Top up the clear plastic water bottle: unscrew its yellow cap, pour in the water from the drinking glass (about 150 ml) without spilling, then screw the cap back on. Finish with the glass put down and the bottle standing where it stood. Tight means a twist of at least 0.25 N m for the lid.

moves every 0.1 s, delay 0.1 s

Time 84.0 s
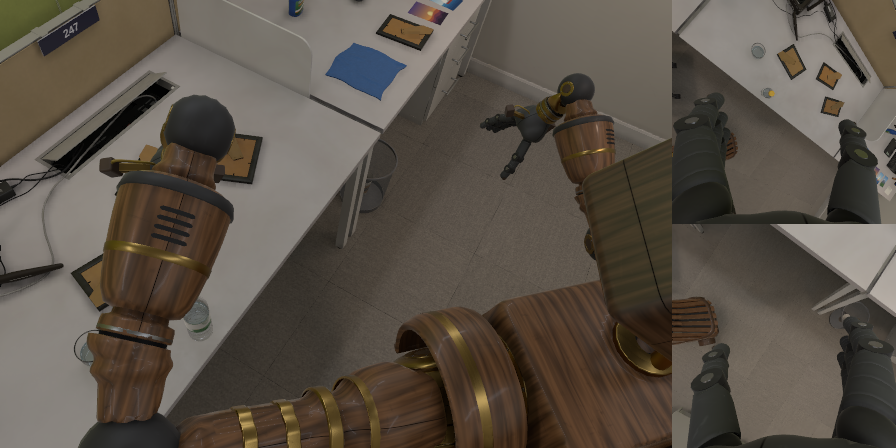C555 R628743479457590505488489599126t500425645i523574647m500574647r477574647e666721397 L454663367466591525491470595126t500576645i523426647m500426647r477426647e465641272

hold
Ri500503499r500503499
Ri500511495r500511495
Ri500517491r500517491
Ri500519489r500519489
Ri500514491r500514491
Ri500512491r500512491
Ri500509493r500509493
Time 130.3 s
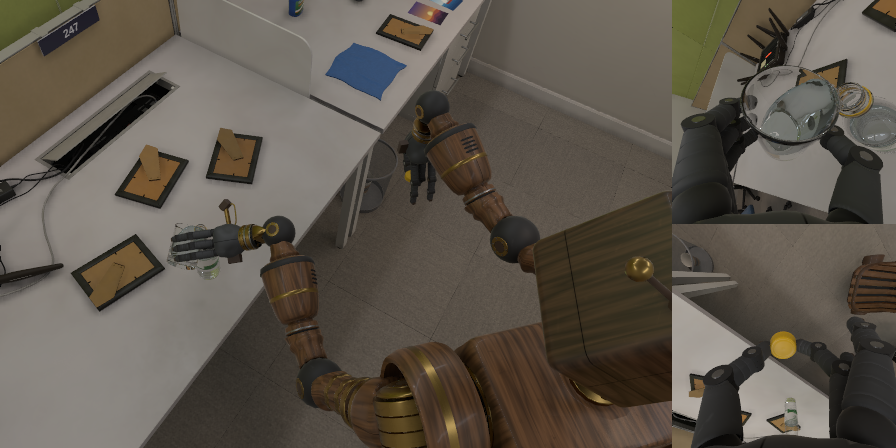C555 R575763470500600500528500404024t500478644i523577646m500519646r477577646e616725398 L439778417408539501533577554067t500545645i523461646m500461646r477462647e519770336

L501497502496500501500
L501498501497500501500
L501498499497500501500
L501497498497500501500
L501497499498500501500
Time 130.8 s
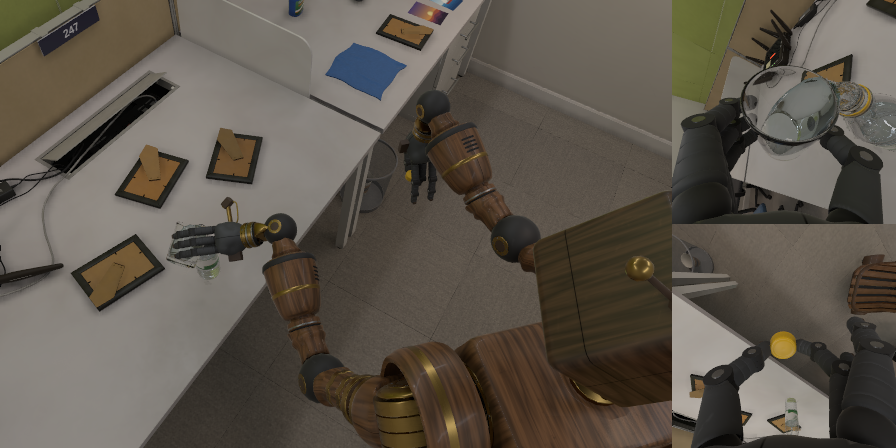C555 R576763471500600500528500404024t500478644i523577646m500519646r477577646e616724398 L439777417407537499532582548067t500545645i523461646m500461646r477462647e520770337

L500497500498500501500
R500500499 L500497499497500501500
L500497499497500501500
L501497499497500501500
R500498499 L501497499497500501500
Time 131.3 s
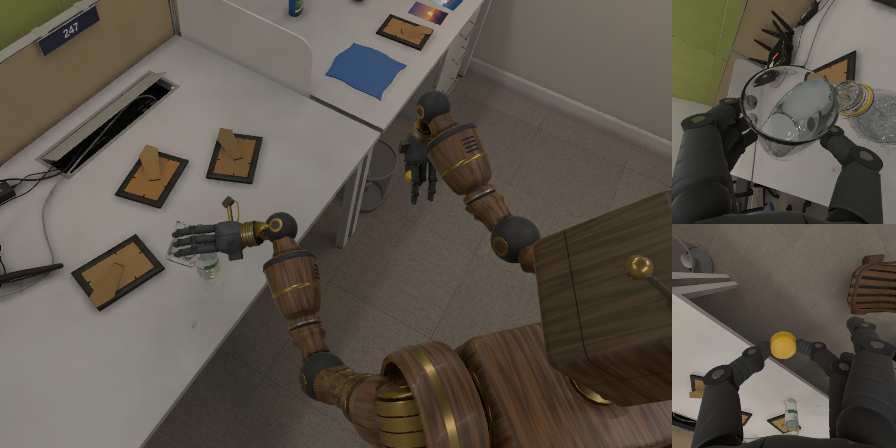C555 R576763471500600500528500404024t500478644i523577646m500519646r477577646e616725398 L439777418406535497530585544067t500545645i523461646m500461646r477462647e520769338

R500499500 L501497499497500501500
L500498500497500501500
L500498500497500501500
L501497500498500501500
L502497499498500501500
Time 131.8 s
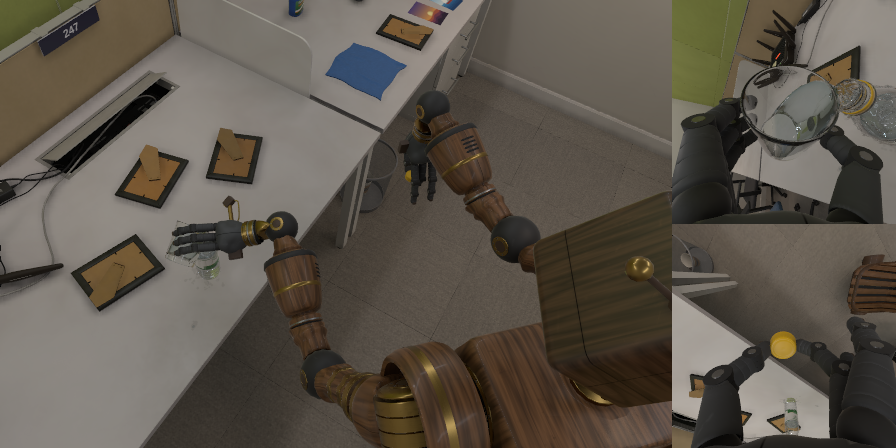C555 R575763471500600500528500404024t500478644i523577646m500519646r477577646e616724398 L439776418406533495529587539067t500545645i523461646m500461646r477462647e521769339

L501497500497500501500
L501497501497500501500
L501497501497500501500
L501498500497500501500
L501497500497500501500
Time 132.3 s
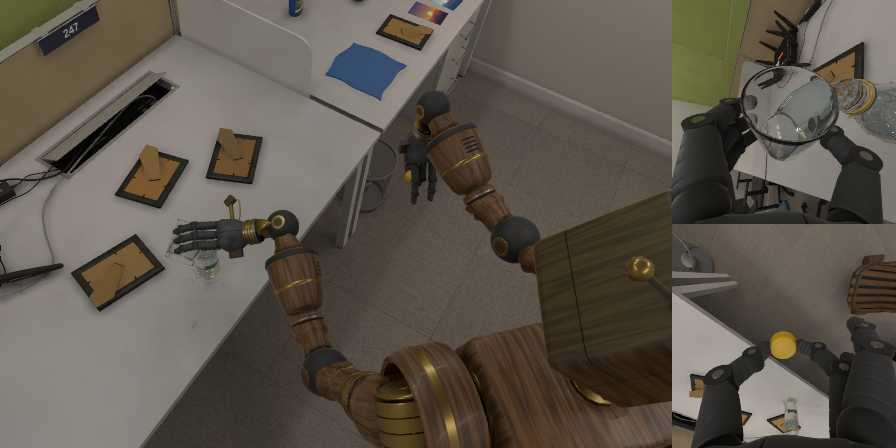C555 R576763471500600500528500404024t500478644i523577646m500519646r477577646e616725398 L439775418405531494527590535067t500545645i523461646m500461646r477462647e521768341

R500499500 L501497500497500501500
L501497500498500501500
L501497500498500501500
L501497500497500501500
L501497500497500501500
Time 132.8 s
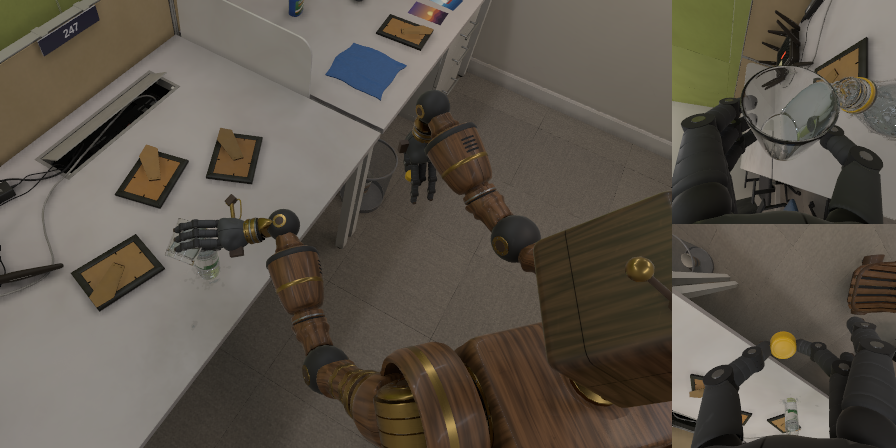C555 R575763471500600500528500404024t500478644i523577646m500519646r477577646e616724398 L440774418405529492525592530067t500545645i523461646m500461646r477462647e522768342

L501498500497500501500
L501498500497500501500
L501497500497500501500
L501497500497500501500
L501498500497500501500
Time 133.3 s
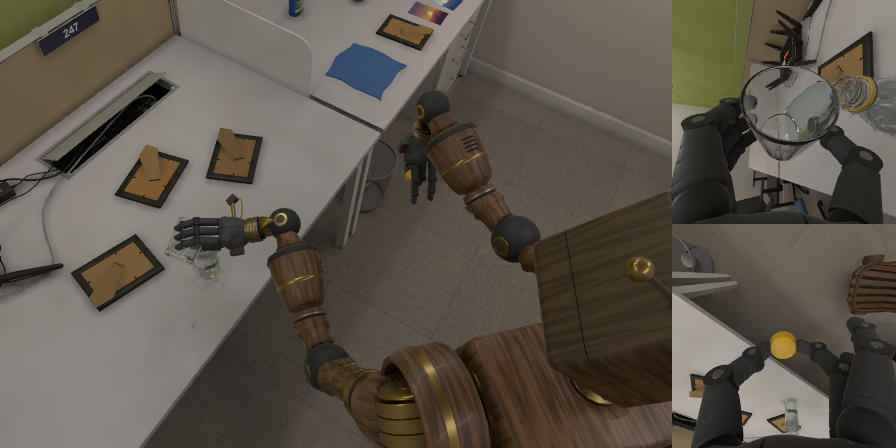C555 R575763471500600500528500404024t500478644i523577646m500519646r477577646e616724398 L440774418404527491524594525067t500545645i523461646m500461646r477462647e522768343

L501498500497500501500
L501497501498500501500
L500497501498500501500
L500497500497500501500
L501497500497500501500
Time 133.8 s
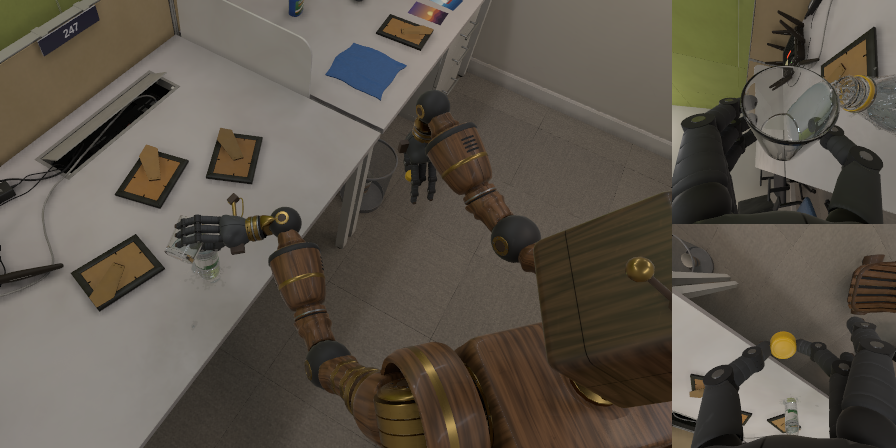C555 R575763471500600500528500404024t500478644i523577646m500519646r477577646e616724398 L440773419404524489522595520067t500545645i523461646m500461646r477462647e523767344

R501499498 L501497499497500501500
L501497499497500501500
R501499499 L501498500497500502500
R501500501 L502498503497500501500
L501498503497500501500
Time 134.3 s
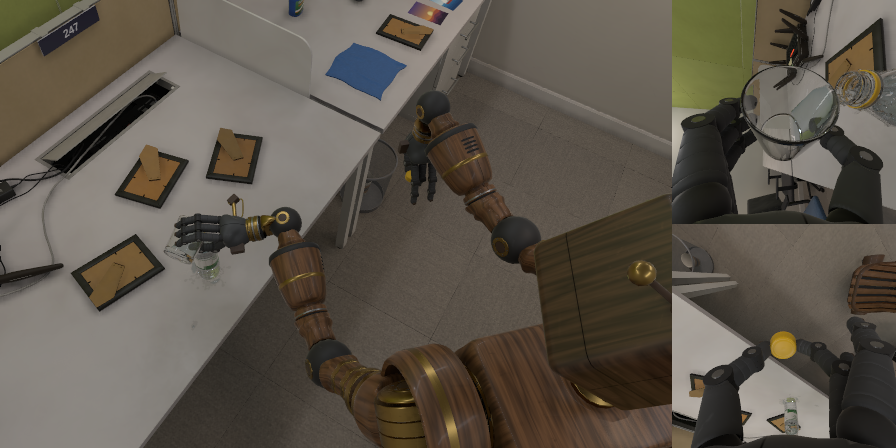C555 R575763470500600500528500404024t500478644i523577646m500519646r477577646e616724398 L440773419403521488520597515067t500545645i523461646m500461646r477462647e523767345

L501497501497500501500
L501498499497500501500
L501497500497500501500
L500497500496500502500
L501497501495500502500
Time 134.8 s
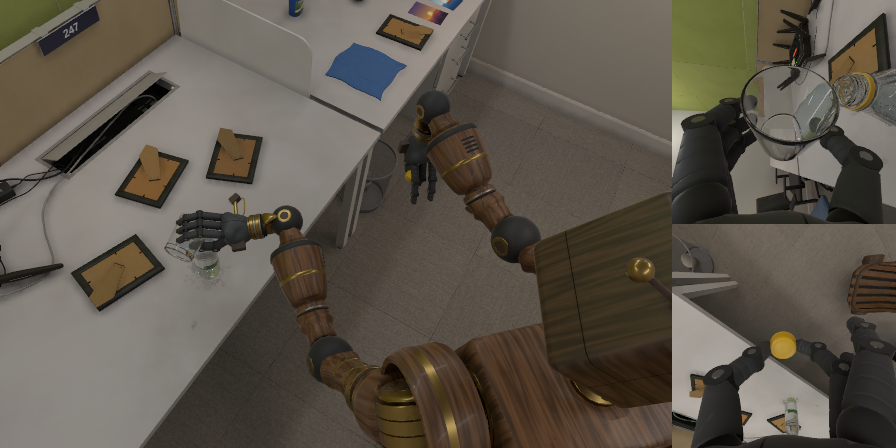C555 R575763471500600500528500404024t500478644i523577646m500519646r477577646e616725398 L440772420403519487518598509067t500545645i523461646m500461646r477462647e524766346

L501497502493500502500
L502496502492500502500
L502495502492500503500
L502496503492500503500
L501496503492500502500
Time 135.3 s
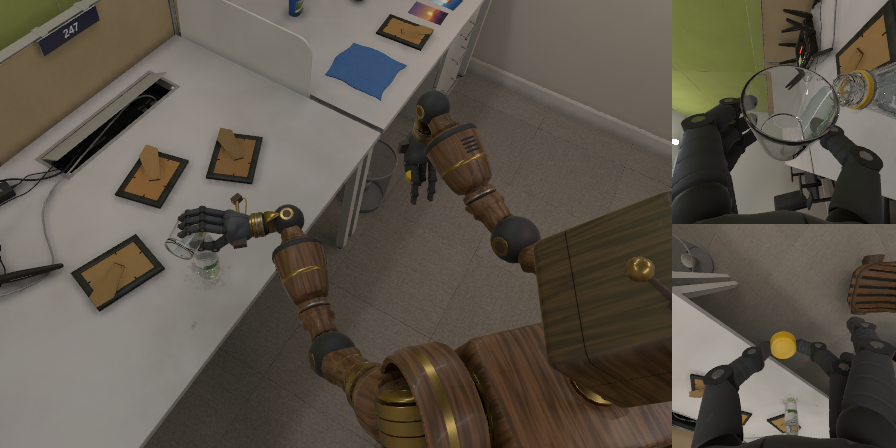C555 R575763471500600500528500404024t500478644i523577646m500519646r477577646e616725398 L441770421402512485513599496067t500545645i523461646m500461646r477462647e525764349

hold
L500498500499500501500
hold
hold
L501498499
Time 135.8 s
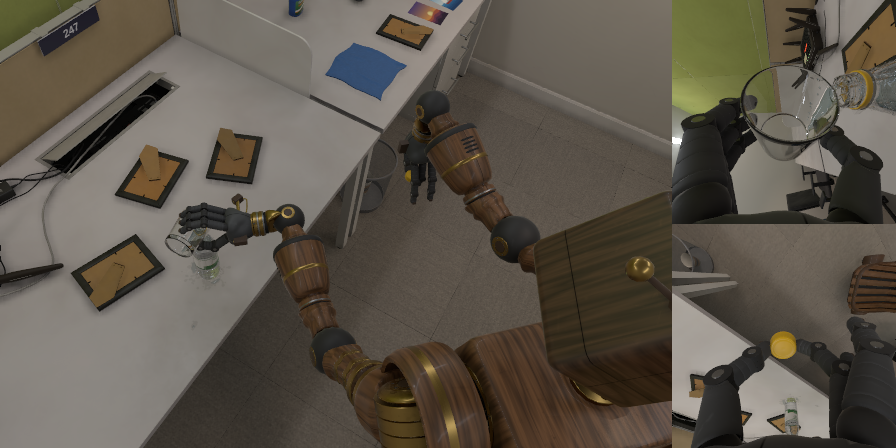C555 R575763471500600500528500404024t500478644i523577646m500519646r477577646e616725398 L441770422402509484511599490067t500545645i523461646m500461646r477462647e525764349

hold
R500499500 L501499499
L500499499499500500500
L500498501496500501500
R500499499 L500496502493500502500
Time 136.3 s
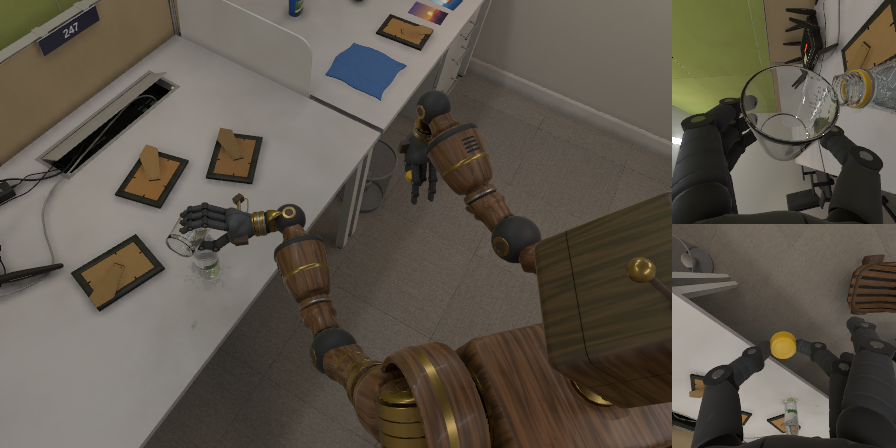C555 R576763471500600500528500404024t500478644i523577646m500519646r477577646e616724398 L441770422402509484511599489067t500545645i523461646m500461646r477462647e525764350

L501496503492500503500
L502497502493500503500
R501500500 L503498503494501502500
L502497502495501501500
L501497501497500501500
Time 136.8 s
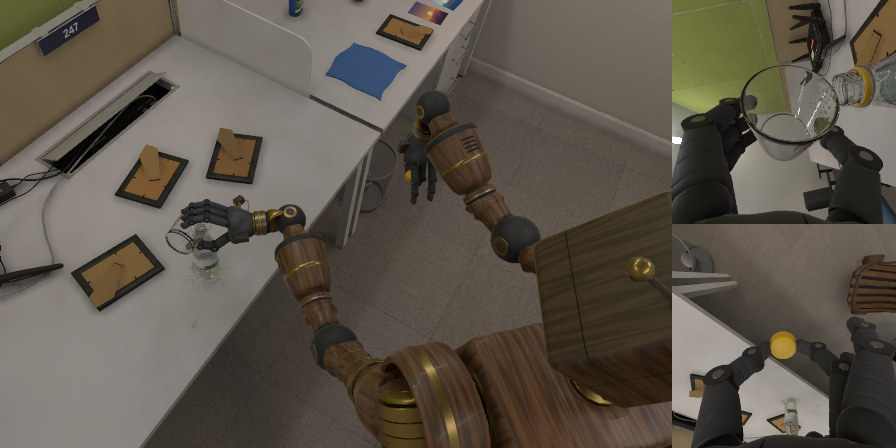C555 R575763471500600500528500404024t500478644i523577646m500519646r477577646e616724398 L441768423401502484506597476067t500545645i523461646m500461646r477462647e526763351

L501498500498500501500
L501499500
hold
Ri500501500m500459476r500501500 L500498500
L500498499501500500500
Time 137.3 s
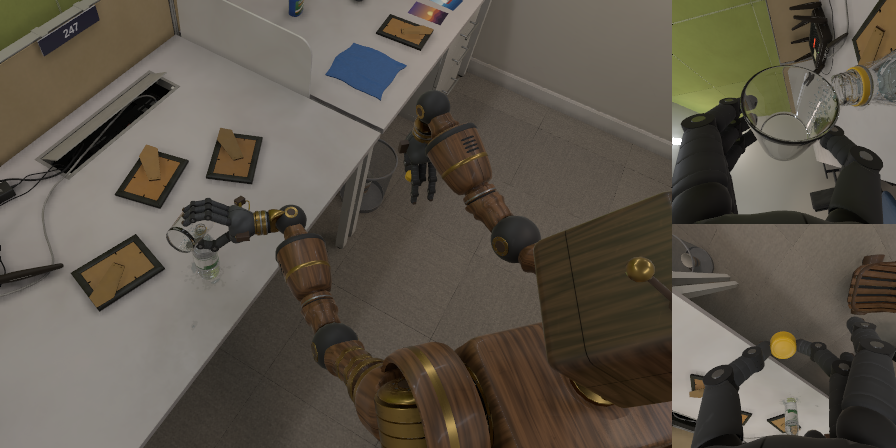C555 R575763471500600500528500404024t500478644i523577646m500519646r477577646e616724398 L442768424401501484505596474067t500545645i523461646m500461646r477462647e526763352

L499497496505500498500
L498497492510500497500
L497497489514500496500
L497497488517500495500
L497499488518499495500
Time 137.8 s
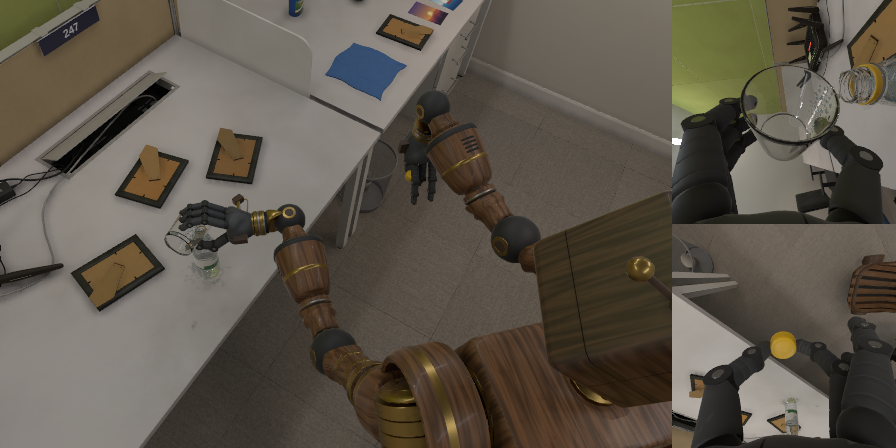C555 R576763471500600500528500404024t500478644i523578646m500519646r477578646e616724398 L440767420402510485511599490067t500545645i523461646m500461646r477462647e524765347

L497503488518499494500
L497504489517500494500
L497504489517500495500
L497505488517500495500
L497505488518500495500
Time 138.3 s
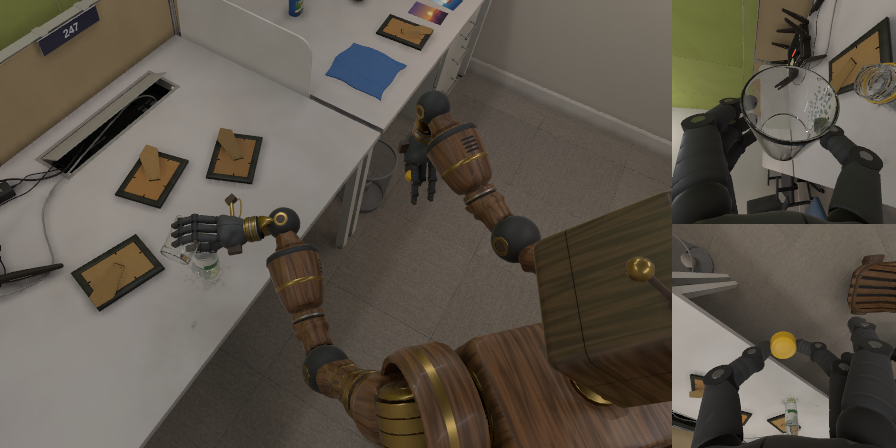C555 R576763471500600500528500404024t500478644i523578646m500519646r477578646e616724398 L438770415404526490523595523067t500545645i523461646m500461646r477462647e520769339

L497505489518500495500
L497505488517500495500
L497505488517500494500
L498506490517500494500
L498507492517500495500
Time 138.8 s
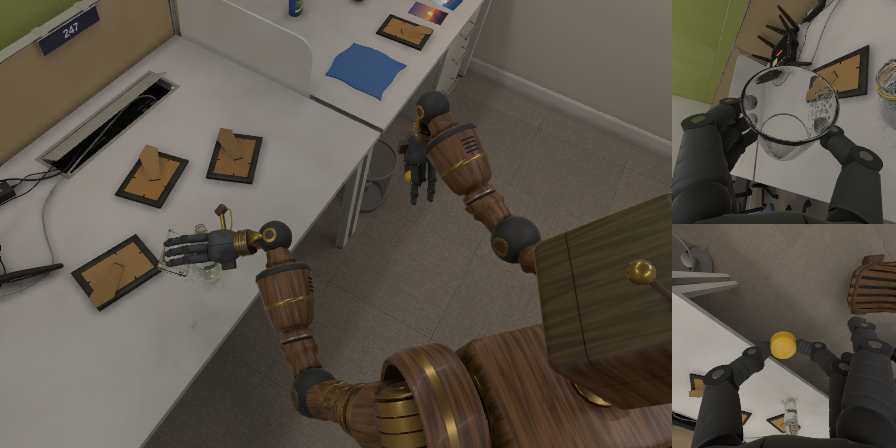C555 R575763471500600500528500404024t500478644i523578646m500519646r477578646e616724398 L436774408408538501533579552067t500545645i523461646m500461646r477462647e514772327

L498507492518500495500
L497507489518499494500
L495508487517499495500
L491510485517498496500
R499499499 L486514482517496496500
